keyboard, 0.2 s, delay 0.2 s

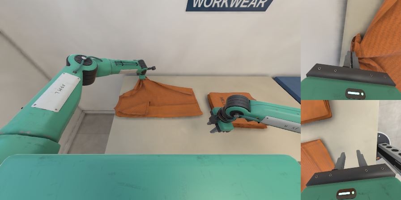R 337 535 214, 0 100 -1, 0 -1 -100, 37. L -64 588 711, 0 85 53, 1 53 -85, 3. Base. Head 0 53. Camera 667, 0 80 60, 100 0 0

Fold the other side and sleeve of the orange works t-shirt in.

L> a4 f9 w5 i3 z2
